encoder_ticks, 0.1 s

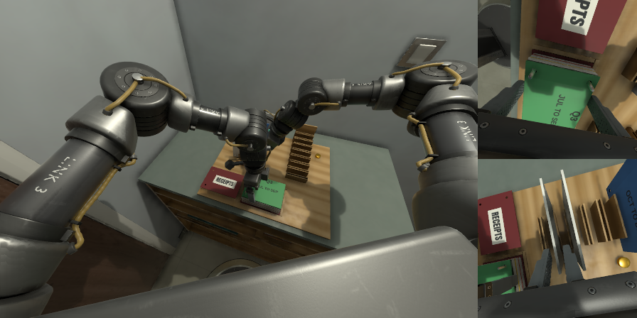R joints 97 40 -110 105 -48 -1 94, 564 -185 113, 22 38 -90, 87 -50 0, 20. L joints 99 -18 -114 87 -56 11 -103, 409 -134 71, -6 -12 -99, 87 -50 1, 104. Torso joints 801. Base. Camera 125 -14 611, 62 -11 -78, -18 -98 0
3151,2503,802,3247,1499,2038,3122,20,3174,1844,752,3037,1407,2175,873,104,801,0,0,2048

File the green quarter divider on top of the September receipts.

3148,2503,802,3245,1501,2035,3121,20,3172,1843,751,3038,1408,2172,873,94,801,0,0,2048
